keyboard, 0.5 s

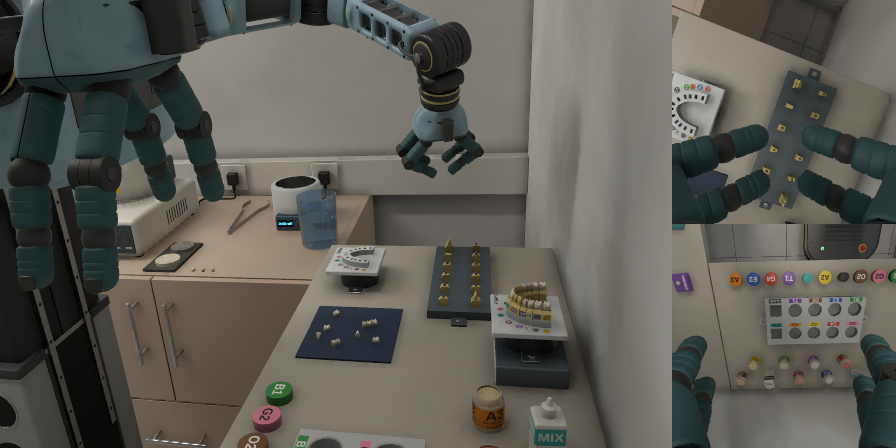R -127 114 333, 0 100 0, 23 0 97, 112, tips 19 -66 131, 19 66 131, -19 66 131, -19 -66 131. L 152 298 981, 2 95 32, 99 -7 13, 19, tips 19 18 109, 19 -17 108, -19 -17 108, -19 17 108. Base. Camera 489, -3 36 93, 100 8 0

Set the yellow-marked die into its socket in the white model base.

L> d41 f88 i3 e13 j3
